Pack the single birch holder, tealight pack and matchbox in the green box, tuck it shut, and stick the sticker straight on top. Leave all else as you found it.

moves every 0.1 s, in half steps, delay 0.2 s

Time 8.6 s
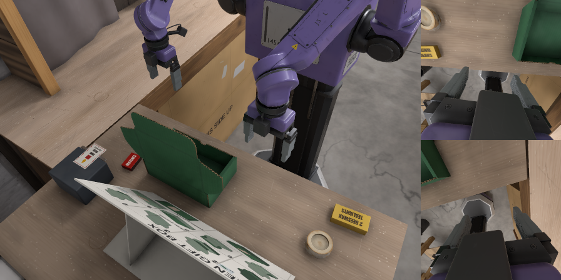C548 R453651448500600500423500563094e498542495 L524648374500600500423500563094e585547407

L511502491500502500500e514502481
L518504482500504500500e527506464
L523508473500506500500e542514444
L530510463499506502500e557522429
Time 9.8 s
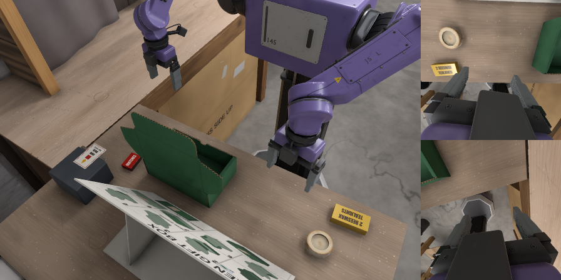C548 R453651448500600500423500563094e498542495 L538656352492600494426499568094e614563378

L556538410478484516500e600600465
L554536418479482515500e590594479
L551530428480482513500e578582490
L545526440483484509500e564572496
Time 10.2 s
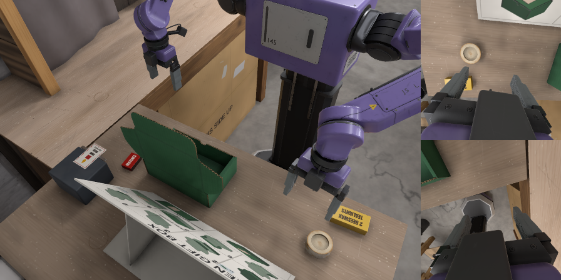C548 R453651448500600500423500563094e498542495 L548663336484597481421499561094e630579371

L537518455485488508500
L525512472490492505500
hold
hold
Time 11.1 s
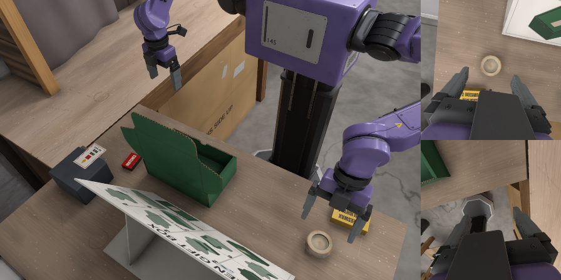C548 R453651448500600500423500563094e498542495 L554666328481594472417500556094e640590371

L489552482
L486566477
L486564477498500499500e465512479
L489558482
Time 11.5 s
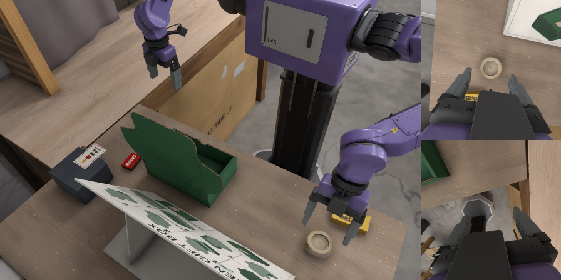C548 R453651448500600500423500563094e498542495 L552672327481594472416500555082e636589369

L489550486
L495534490
L495518494
hold
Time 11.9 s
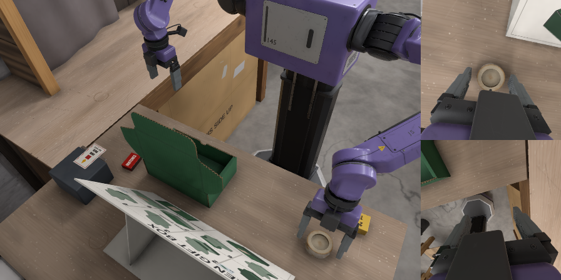C548 R453651448500600500423500563094e498542494 L551681324481594471417500555082e631591366

hold
hold
L500500500500500500469
hold
hold
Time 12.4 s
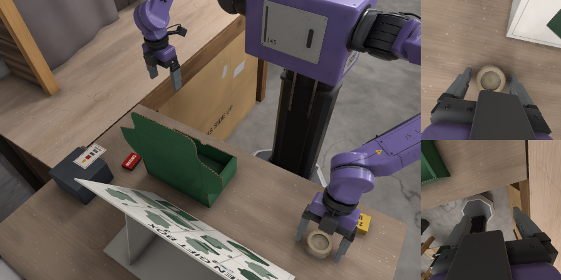C548 R453651448500600500423500563094e498542494 L550681323481594471417500555082e631591366

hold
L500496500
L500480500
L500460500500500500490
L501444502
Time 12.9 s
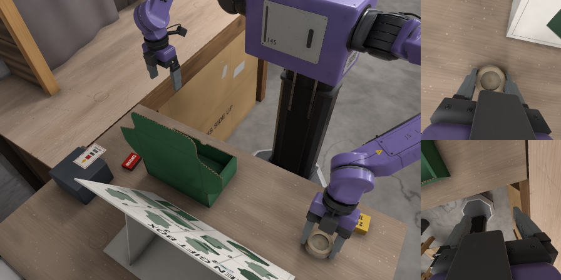C548 R453651448500600500423500563094e498542494 L550681323481594471417500555057e631591366

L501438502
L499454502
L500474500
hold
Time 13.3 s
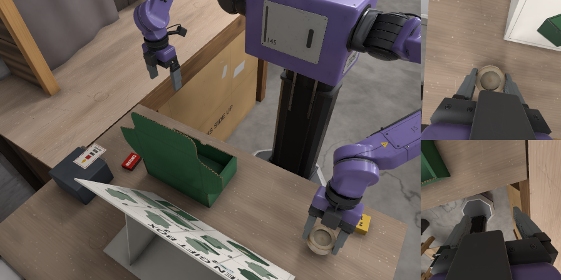C548 R453651448500600500423500563094e498542494 L551673324481594471417500555058e633589368

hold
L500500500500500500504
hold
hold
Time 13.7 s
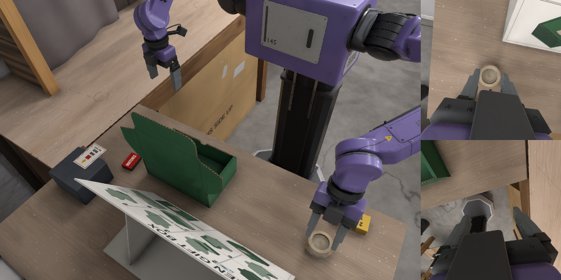C548 R453651448500600500423500563094e498542494 L551671323481594471417500555047e634588368

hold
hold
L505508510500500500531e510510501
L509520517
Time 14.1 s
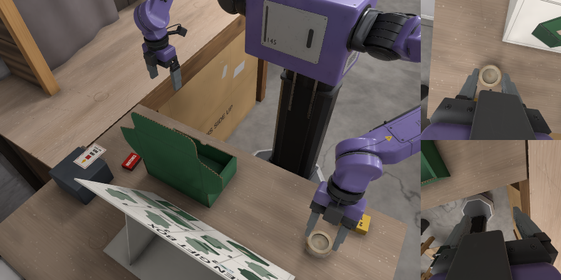C548 R453651448500600500423500563094e498542494 L551671324481594471417500555066e634588368

L509532513
L501542502
L494548492
L491548487
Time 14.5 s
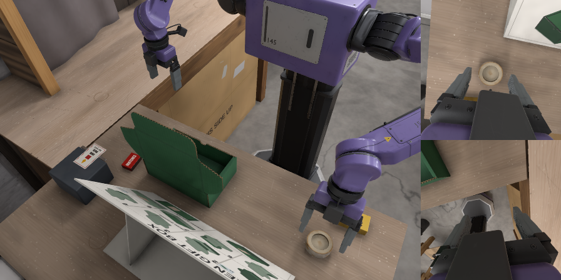C548 R453651448500600500423500563094e498542495 L552675325481594471416500555082e634590368

L493534489
hold
hold
hold
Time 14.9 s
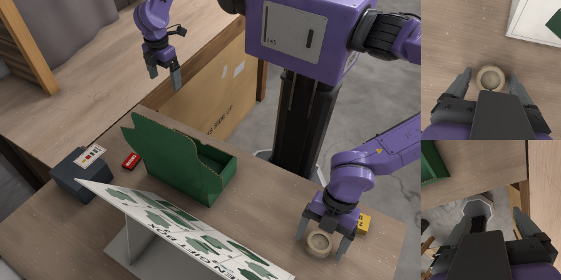C548 R453651448500600500423500563094e498542495 L550681324481594471417501555082e631591366

hold
L500500500500500500469
hold
hold
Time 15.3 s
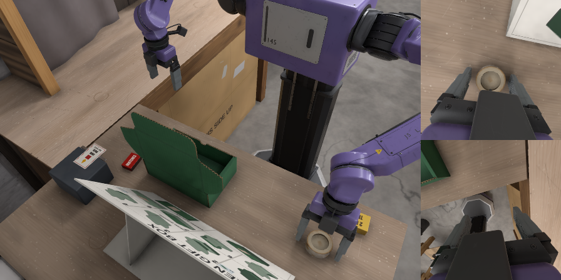C548 R453651448500600500423500563094e498542494 L550681324481594471417500555068e631591366

hold
L500490500
L500470500
L500450500500500500490
L500438500e521488513
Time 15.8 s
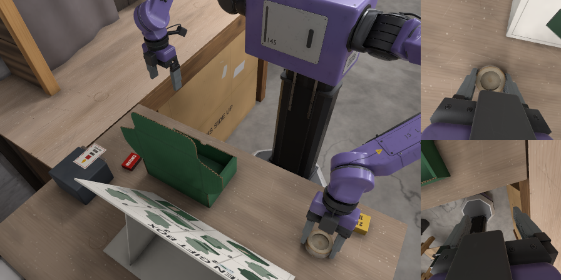C548 R453651448500600500423500563094e498542495 L550680324481594471417500555057e631591366

L501446502e518494510
L501464502
L500482500
hold
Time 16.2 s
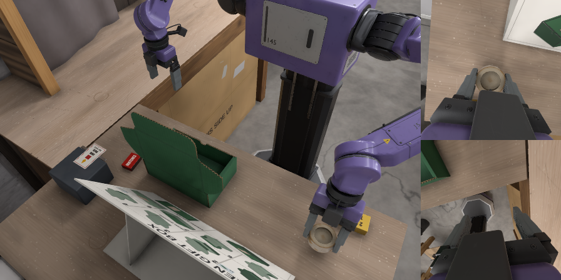C548 R453651448500600500423500563094e498542495 L551671324481594471417500555057e634589368

hold
hold
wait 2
L465496527
L430492552
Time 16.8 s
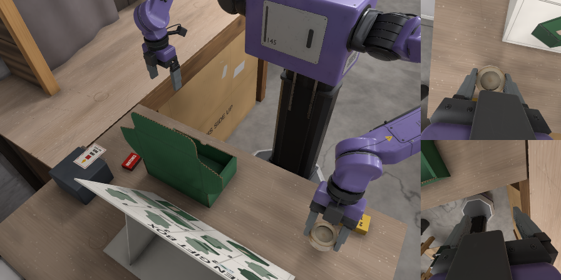C548 R453651448500600500423500563094e498542495 L551671324481594471417500555057e634589368

L403484580e419456491
L396476590e414454495
L400468597e416454502
L406462599e416452508
